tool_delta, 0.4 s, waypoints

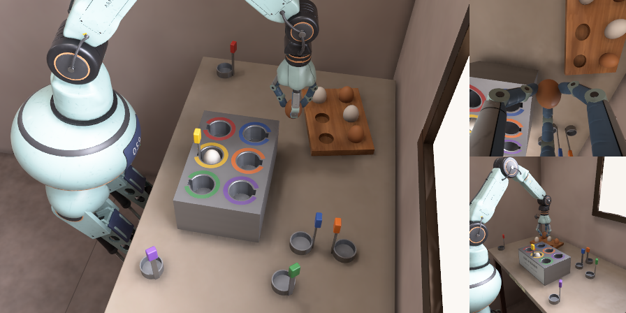R 142 920 979, 1 100 1, 85 0 -53, 35, tips 0 -26 146, 24 14 146, -21 12 146. Base. Camera 1088, 0 75 66, 100 1 0

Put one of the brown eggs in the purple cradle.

R405479476501498580485t500509497i488492495m512495495 B500500500
